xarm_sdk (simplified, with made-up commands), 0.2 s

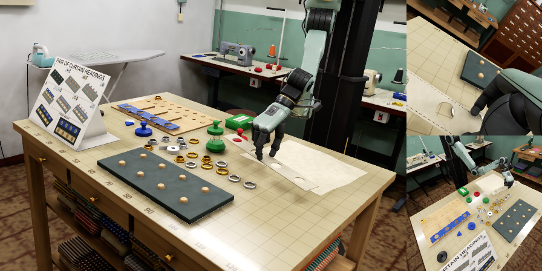R 616 392 103, 0 -1 -100, 100 8 0, 20, tips 20 29 149, 20 83 151, 9 54 76, -14 51 67. Base. Camera 1356 1239 595, -47 -80 -37, -87 48 7
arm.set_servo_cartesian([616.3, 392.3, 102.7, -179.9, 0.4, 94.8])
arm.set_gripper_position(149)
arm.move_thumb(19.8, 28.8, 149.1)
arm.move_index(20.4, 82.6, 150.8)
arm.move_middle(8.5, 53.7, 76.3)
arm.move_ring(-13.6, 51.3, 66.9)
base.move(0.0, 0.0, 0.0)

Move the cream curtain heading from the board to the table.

arm.set_servo_cartesian([611.5, 432.5, 75.5, -179.8, -0.1, 94.3])
arm.set_gripper_position(35)
arm.move_thumb(22.4, 57.7, 140.1)
arm.move_index(24.7, 53.8, 140.8)
arm.move_middle(8.5, 53.2, 77.1)
arm.move_ring(-13.6, 51.4, 66.9)
base.move(0.2, 0.0, 0.0)
